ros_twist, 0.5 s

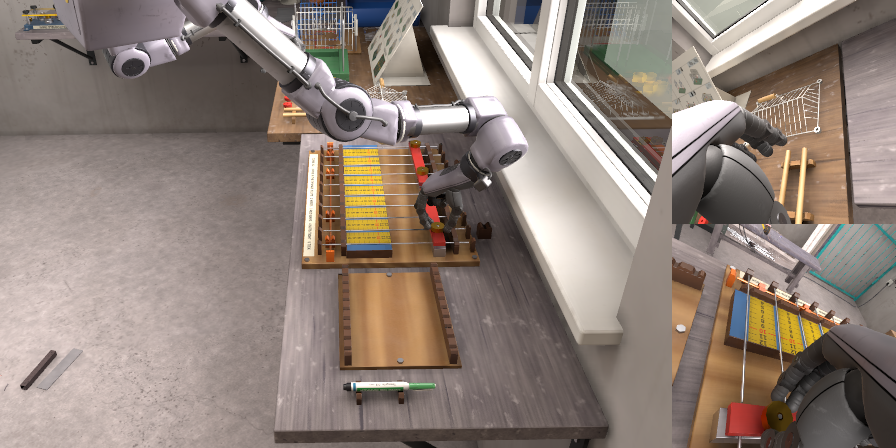R 482 -304 50, 0 0 -100, -55 83 0, 24, tips 15 27 124, 22 65 125, 5 65 125, -11 40 66, -27 38 59. L 487 386 190, 0 0 -100, -100 0 0, 96, tips 15 12 123, 26 -105 124, 5 -106 125, -16 -106 122, -40 -102 103. Base. Camera -245 -1141 743, 43 73 -53, 86 -51 -1

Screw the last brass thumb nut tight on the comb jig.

right_twist: {linear: {x: 0.000, y: 0.000, z: -0.002}, angular: {x: -0.01, y: 0.00, z: -1.54}}
right_gripper: {position: 0.004}
right_thumb: {thumb_x: 0.005, thumb_y: 0.053, thumb_z: -0.019}
right_index: {index_x: -0.003, index_y: -0.027, index_z: -0.009}
right_middle: {middle_x: 0.000, middle_y: -0.022, middle_z: -0.010}
right_ring: {ring_x: 0.000, ring_y: 0.000, ring_z: -0.006}
right_little: {little_x: 0.000, little_y: 0.000, little_z: -0.006}
left_twist: {linear: {x: 0.000, y: 0.000, z: 0.000}, angular: {x: 0.00, y: 0.00, z: 0.00}}
left_gripper: {position: 0.096}
left_thumb: {thumb_x: 0.000, thumb_y: 0.000, thumb_z: 0.000}
left_index: {index_x: 0.000, index_y: 0.000, index_z: 0.000}
left_middle: {middle_x: 0.000, middle_y: 0.000, middle_z: 0.000}
left_ring: {ring_x: 0.000, ring_y: 0.000, ring_z: 0.000}
left_little: {little_x: 0.000, little_y: 0.000, little_z: 0.000}
cmd_vel: {linear: {x: 0.000, y: 0.000}, angular: {z: 0.000}}
